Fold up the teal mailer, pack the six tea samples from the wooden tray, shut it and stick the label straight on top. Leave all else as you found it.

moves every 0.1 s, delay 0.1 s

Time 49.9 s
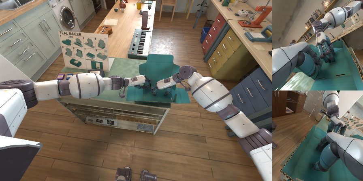C555 R545670361497600500400497509055t522521653i530596655m506595655e625619263 L522662373558579518424561477000t519448649i533438654m505437654e377595311 E508555

L482476481499512500500t504477490i497514492m501508496
L472487475499513500500t503486494i498509496m500505497
L463497470499515500500t504494497i502506498m501503498
Rt496499501 L458504465499515500500t500503501i497496502m500501500
L459509463499514500500t500510503i499493503m500499501
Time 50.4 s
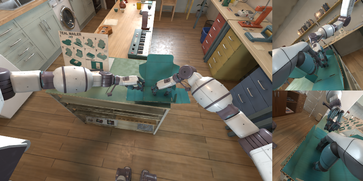C555 R545671361496600500400496509055t522521653i530596655m506595655e625620263 L508653359561579505421561495000t519442647i534441653m505436654e366578312 E508555

L465516460498510501500t500510503i500493503m500498501
Rt496499500 L473522458498506501500
L483521466m500499500
L493511485t501490497i499508497m500504498
Lt504476491i498517492m501509496
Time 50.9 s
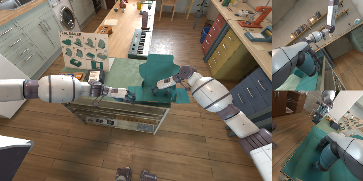C555 R545670361497600500400497509055t521520653i530596655m506595655e625620264 L493661339561579497421561504000t519452650i533434656m505435655e356575301 E508555

Lt505470487i497521489m502511494
Lt504478490i497514492m501508495
Lt503488494i499508496m501505497
L500502502t504495498i502505499m501504499
L500502503t500505501i497494503m501501500
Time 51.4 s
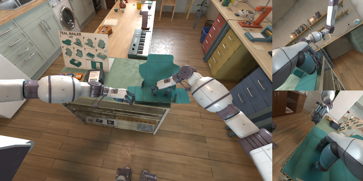C555 R545671361497600500400497509055t521521653i530596655m506595655e625620263 L493661339561579497421561504000t520439646i535445651m504436654e355575301 E508555

Lt499512504i498492504m500499501
Lt499512504i500493503
Lt499511503i501494503
Rt496499500 Li502494502m500498501
L500503501
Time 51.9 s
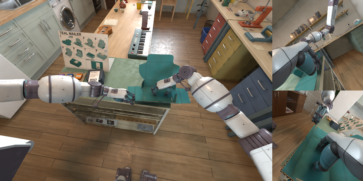C555 R545671361497600500400497509055t521520653i530596655m506595655e625620263 L492661339561579497421561504000t518448649i533435656m504435655e355575301 E508555

L502509494t501497499i500503499m500502499
L505516488t503482495i498511495m501507497
L516520491t506471488i496519490m502511494
L523518501t505475489i498513492m502509495
L513509511t504484493i500508495m501506497
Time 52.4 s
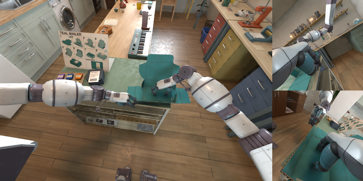C555 R545671361497600500400497509055t521520653i530596655m506595655e625620264 L497668335561579496421561504000t516445649i528441654m505437654e357580301 E508555

L498499520500500500500t504493497i502504498m501504498
L493493525500501500500t500503501i498493503m500502499
Rt496499500 L497492528500502500500t500510503i499491504m500499500e508490515
L505492529t500510503i500492504e512492519
L513493529500502500500i501493503m500499501
